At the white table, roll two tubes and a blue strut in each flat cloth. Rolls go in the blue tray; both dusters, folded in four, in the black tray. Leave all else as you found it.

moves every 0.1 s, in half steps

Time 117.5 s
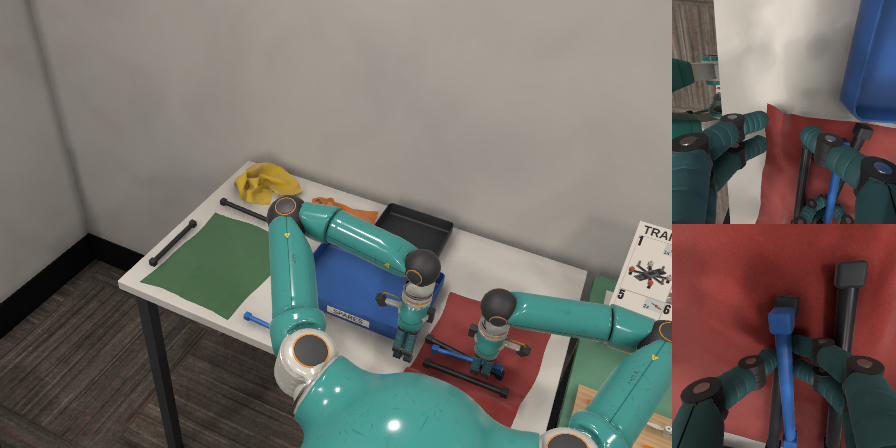C539 R598784475509598519458521412008t500487646i512512647m488513647e662723439 L554771474500600499544501590026t500522645i512479647m488479647e488713511

Rt500509495i500492496m500495497
Rt500516493i500489495m500492496
Rm500491496
R500500500i500490496m500491496
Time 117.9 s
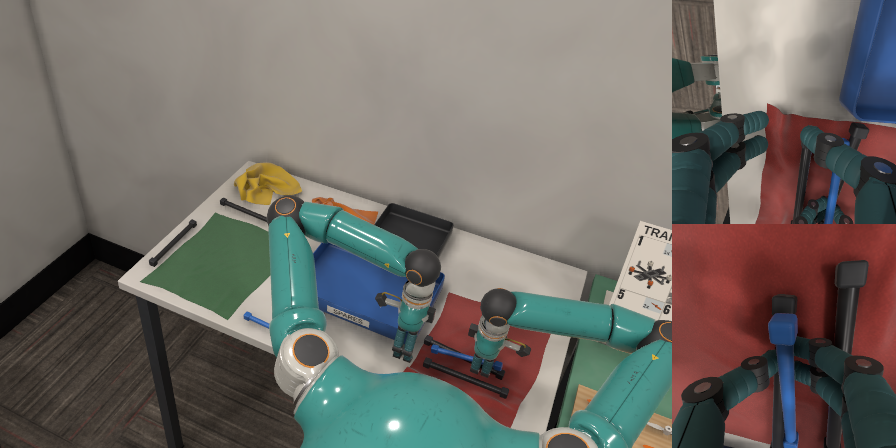C539 R598784475509598519458522412000t500494643i512509645m488508644e662723439 L554771474500600499544501590026t500522645i512479647m488479647e488713511

Rt500507497i500492497m500496499
Rt500502499i500496499m500499500
Rt500499501i500499500m500502501
hold
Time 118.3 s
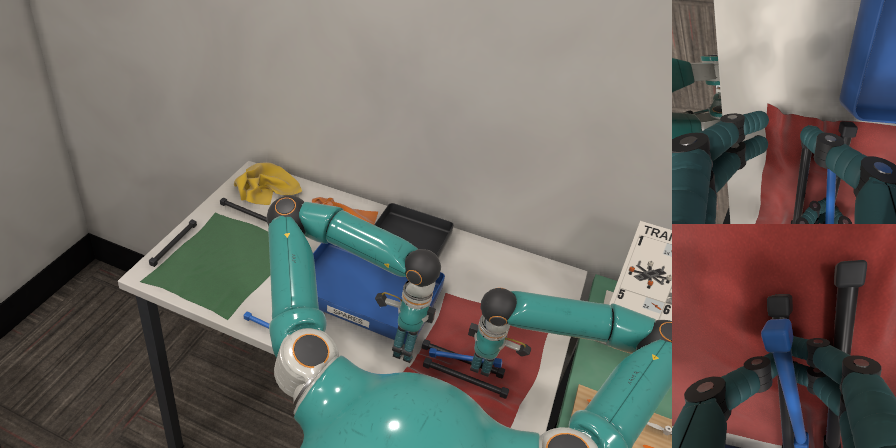C539 R598783475509598519458522412000t500494643i512507645m488507644e662723438 L554771474500600499544501590026t500522645i512479647m488479647e488713511

R500502500
R500500500
R501496498
R501492498
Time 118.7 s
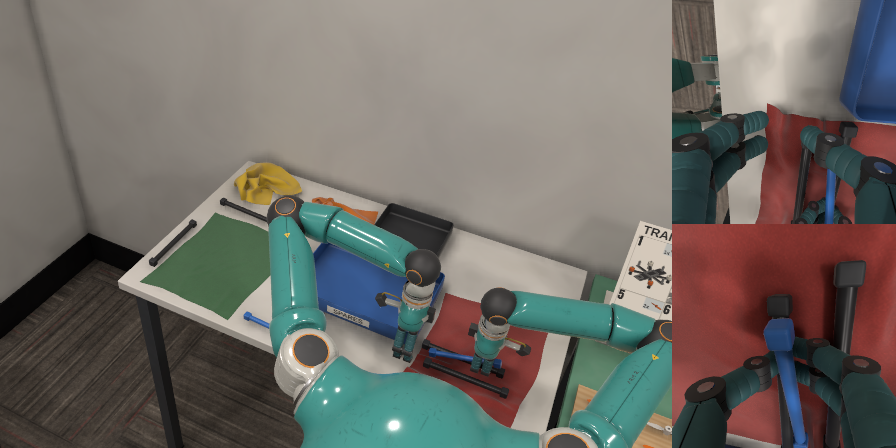C539 R598783475509598519458521412000t500494643i512507645m488509645e662723438 L554772474500600499544501590026t500522645i512479647m488479647e488713511

R499490498t500502499i500497499m500498499
R499490498t500503499m500497500
R499490498t500504498i500496499m500496499
R499492498t500504498
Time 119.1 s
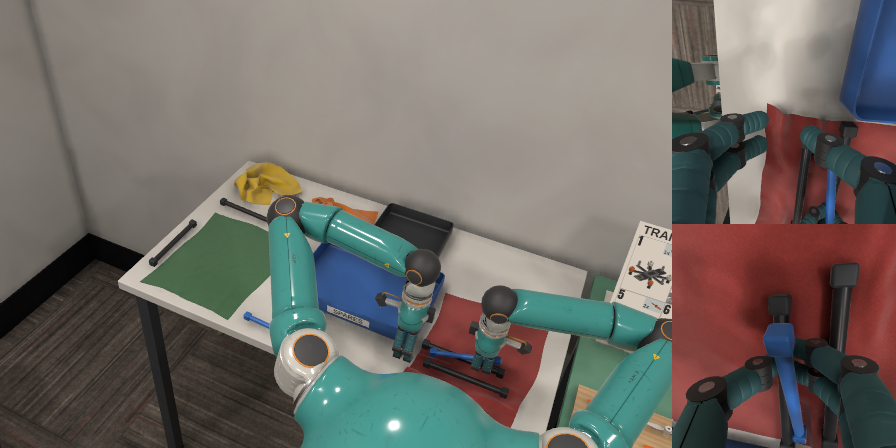C539 R597781475509598519458521412000t500495643i512505645m488507645e662722438 L554771474500600499544501590026t500522645i512479647m488479647e488713511

Rt500503499
R500498500t500501500i500499500m500499500
R500498500
Rt500498503i500500502m500501502
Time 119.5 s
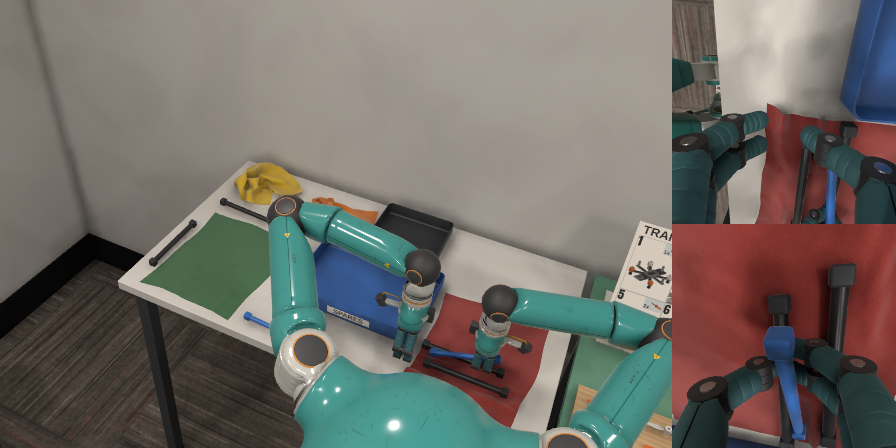C539 R597780474509598519458521412000t500495643i512505645m488507645e662721438 L554772474500600499544501590026t500522645i512479647m488479647e488713511

Rt500500503i500499502m500499502
R500500500499500502500t500500502i500499501m500498501
R499500498495502503500t500502499i500498499m500498499
R497502495493502504500t500507496i500494497m500494497
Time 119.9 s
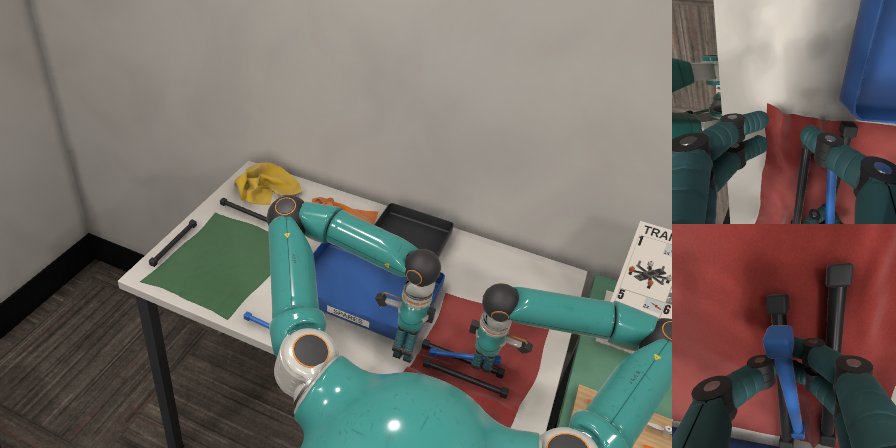C539 R597780474508598517457519412000t500495645i512505647m488506646e662721438 L554771474500600499544501590026t500522645i512479647m488479647e488713511

R496502493490504506500t500508496i500493497
R496504493488504507500t500505498i500495498m500496499
R496504493486504506500m500497499
R496506493486504506500
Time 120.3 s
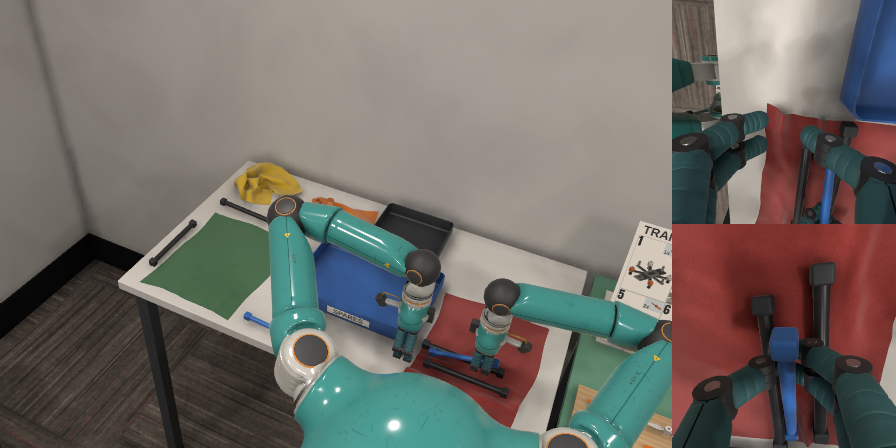C539 R596781472504600508453509412000t500496645i512504646m488505646e663723438 L554772474500600499544501590026t500522645i512479647m488479647e488713511

R497508495488504507500t500505498i500495498m500496499
R499508496490502506500
R499506496491502504500
R499504498t500504498i500496498m500497498
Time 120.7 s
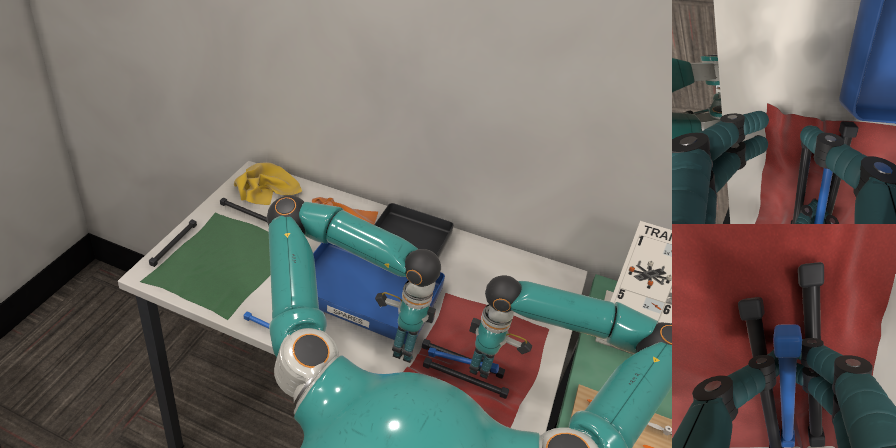C539 R596783471500600500452500412000t500496645i512504646m488505646e663725438 L554772474500600499544501590026t500522645i512479647m488479647e488713511

R500502500498500501500
hold
Rt500505498i500495498
Rm500496499
Rt500504498i500496498m500497499
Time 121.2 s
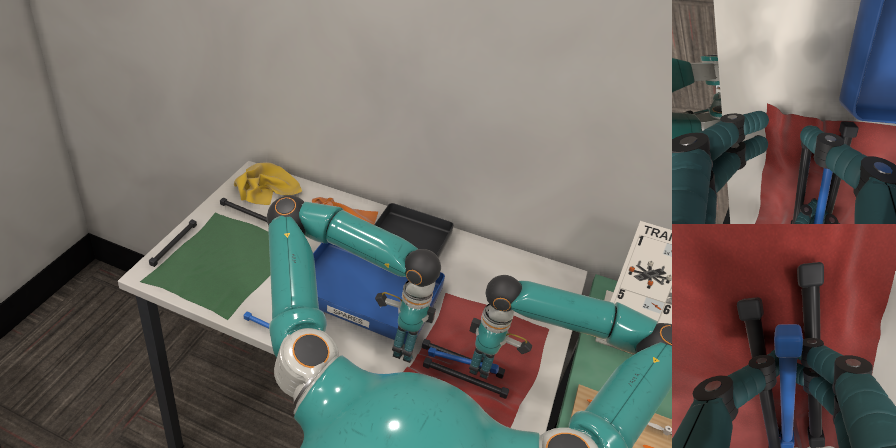C539 R596783471500600500452500412000t500496645i512504646m488505646e663725438 L554772474500600499544501590026t500522645i512479647m488479647e488713511

Rt500497499i500503499m500503500
Rt500489500i500510500m500509500
Rt500487501i500512501m500511501
Ri500510501m500509501
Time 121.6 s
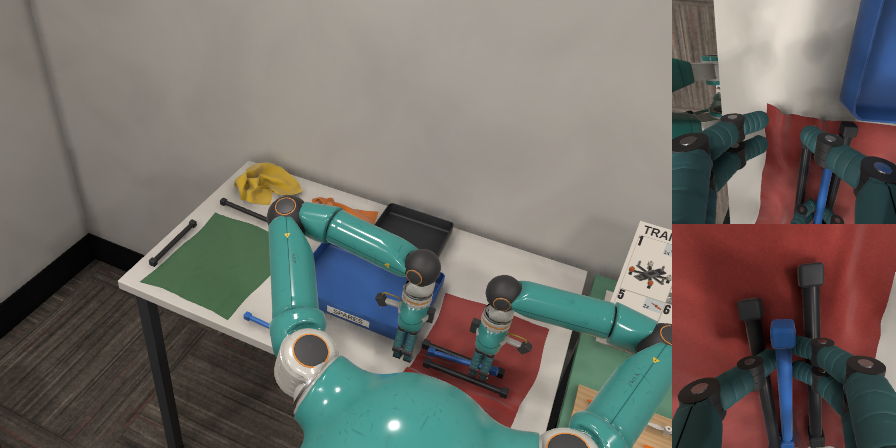C539 R596783471500600500452500412010t500486645i512513646m488513646e663725438 L554772474500600499544501590026t500522645i512479647m488479647e488713511

hold
Rt500497500
Rt500499500
hold
hold
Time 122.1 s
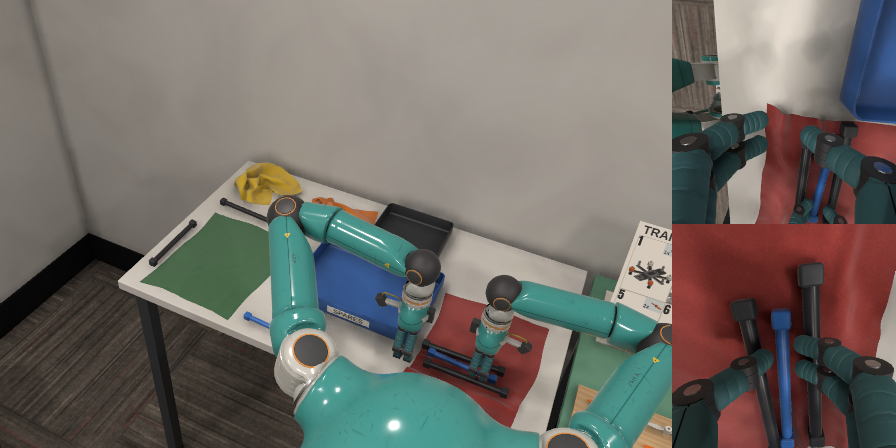C539 R596783471500600500452500412017t500482645i512516647m488516647e663725438 L554772474500600499544501590026t500522645i512479647m488479647e488713511

R500486500t500498500i500502500m500502500 L508500509t500501500i500499500m500499500
R500472500 L517500519500502500500
R502466499e499476498 L527502529500504500500
R504466495e503472490 L532502534
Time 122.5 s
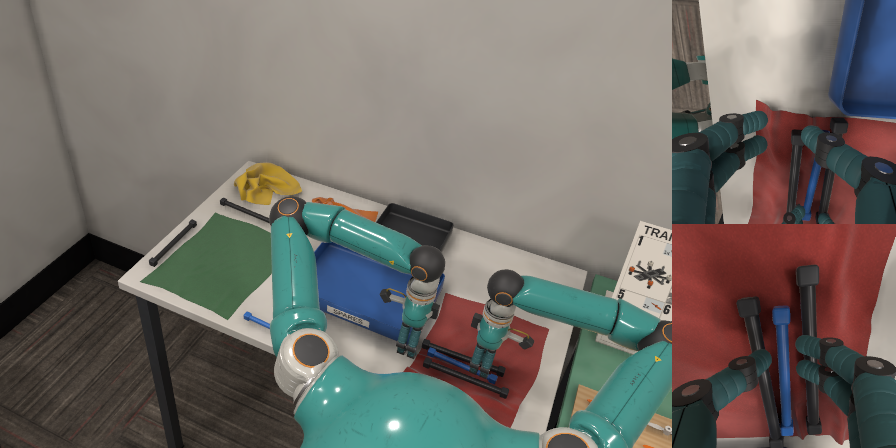C539 R596778471500600500452500412020t500481645i512518647m488518647e663722438 L557772478500600499545501589028t500523645i512479647m488478647e490714512

R509472484e508480486 L533502537502504499500
R515482469 L531506536
R523486455 L532514534
R529492444 L529526529
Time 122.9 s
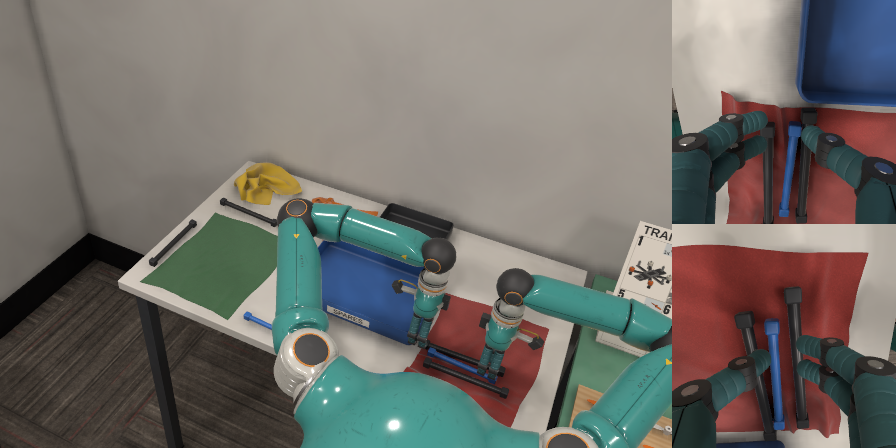C539 R599773465500600500452500412021t500480645i512518647m488518647e666719433 L564773486500600500546500589028t500523645i512478647m488478647e494716513

R527494448 L523526523500500500500
R520498458 L514524516
R511500476 L506514508
L501504502
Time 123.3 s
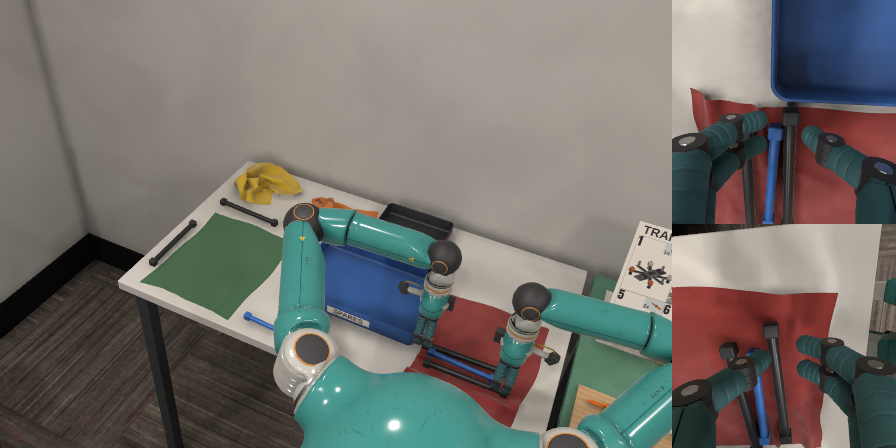C539 R603773456500600500452500412021t500480645i512518647m488518647e671718425 L568778489500600500546500589028t500523645i512478647m488478647e497719513

hold
hold
R496500513498500501500t500502499i500498499m500498499 L495492495i500501500m500501500
R494500529495498503500t500506498i500496498m500495498 L489486488t500494498i500505498m500505498
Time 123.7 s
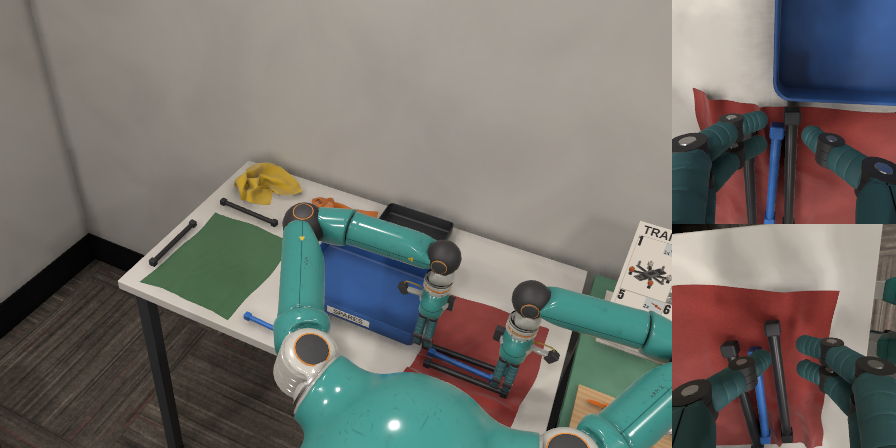C539 R603773458499600499452499412019t500481645i512517646m488517646e671718426 L567777488500600500547500589027t500523645i512479647m488479647e496719513

R492502543491496504500t500502500i500499500m500498500 L481482480t500497500i500504500m500504500
R489504553488496505500t500503499i500497499m500497499 L474482474t500495499i500504499m500504499
R489506555488496507500t500498501i500501501m500502501 L474488468500502500500t500489496i500509497m500509497
R492508552488494505500e478510533 L474496466t500499500i500501500m500501500
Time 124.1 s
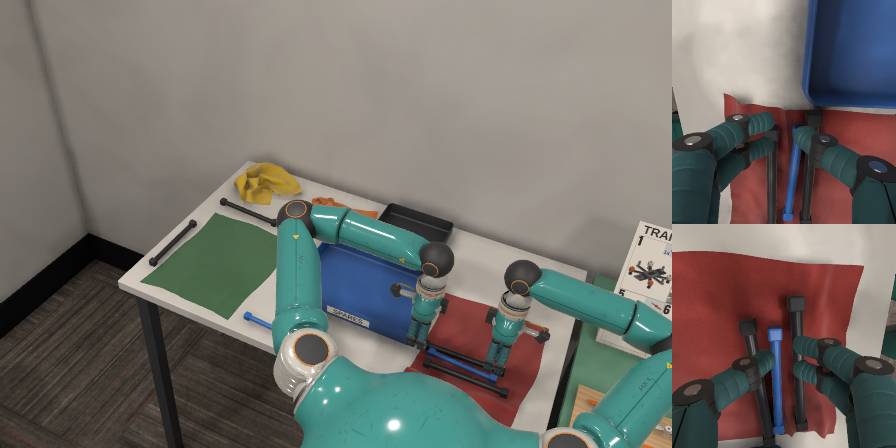C539 R601774469495599490455489411015t500484645i512516646m488515646e667722433 L562774483500600500547500588011t500514643i512486645m488486645e493717513

R495516546491496504500e477510529 L475502464t500495499i500505499m500504499
R496524543493498504500e480518526 L477504464t500505503i500495502m500495502
R497528532495500503500e486520519 L482506468t500504502
R498524522498500501500e493514510 L488504476
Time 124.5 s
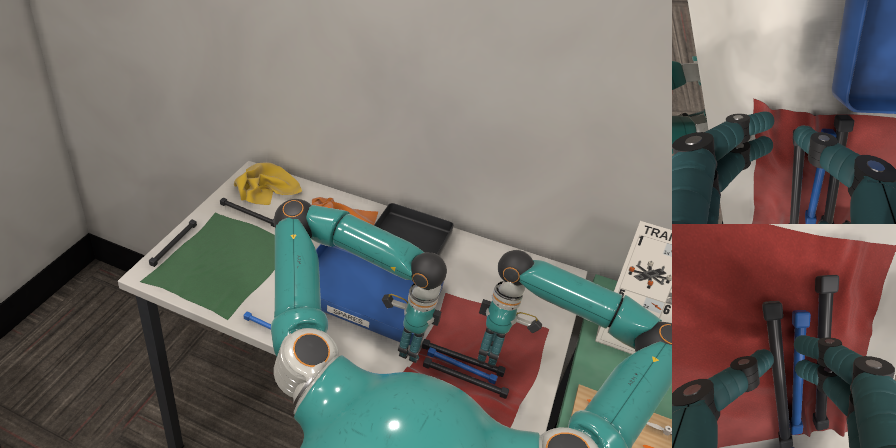C539 R600778476493598484457483412017t500482645i512516646m488517647e662725439 L557775476500600500547500588018t500518645i512483646m488483646e492716512

R499516510 L494502486
hold
L500502500
hold
hold
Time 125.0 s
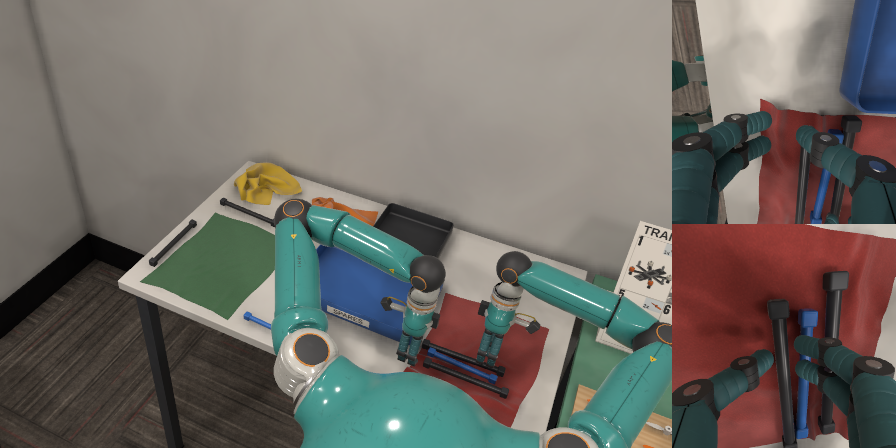C539 R600780477493598484457483411017t500482645i512516646m488517647e662726440 L557775474500600500547500588020t500519645i512482646m488482646e492716512

R499500502502500501500
R499502502502500499500
R498506501505500497500
R497508503507500498500
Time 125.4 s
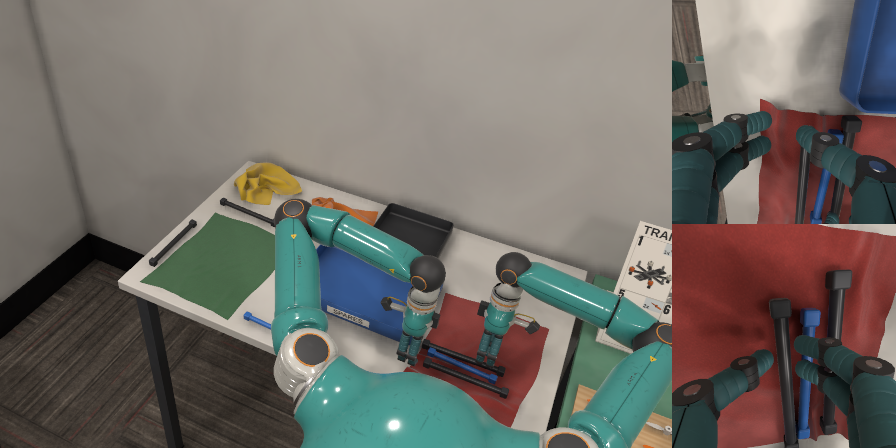C539 R600780478493599486457484411017t500482645i512516646m488517647e662726440 L557775474500600500547500588020t500519645i512482646m488482646e492716513

R497508503507498498500
R497508503507498498500
R498508501507500498500
R499508502507500498500
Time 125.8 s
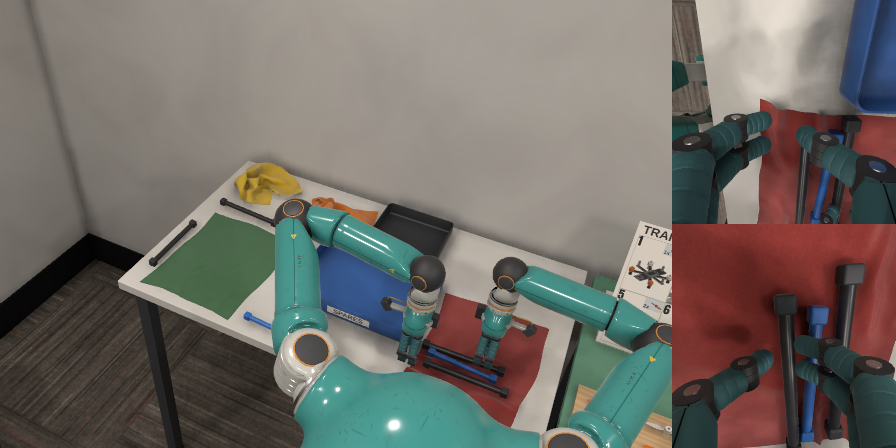C539 R599782478495600491457490410017t500482645i512516646m488517647e662726440 L557775474500600500547500588020t500519645i512482646m488482646e492716513

R501508502505500497500
R501508502
R501508502
R501508502
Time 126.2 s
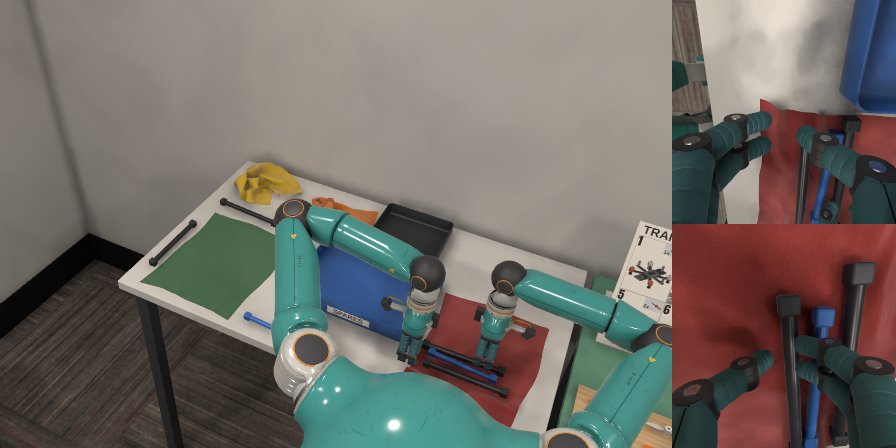C539 R599784479497600493457493410017t500482645i512516646m488517647e662727440 L557775474500600500547500588020t500519645i512482646m488482646e492716513

R501508504
R503510505
R503510505
R501508504
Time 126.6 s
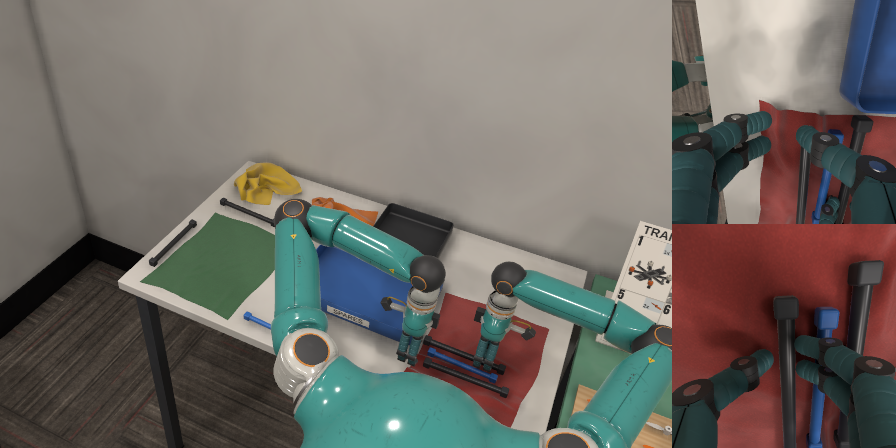C539 R600785480497600493457492410017t500482645i512517646m488517647e662728440 L557775474500600500547500588020t500519645i512482646m488482646e492716513

R501502502
hold
hold
hold
Rt500504500i500495500m500495500
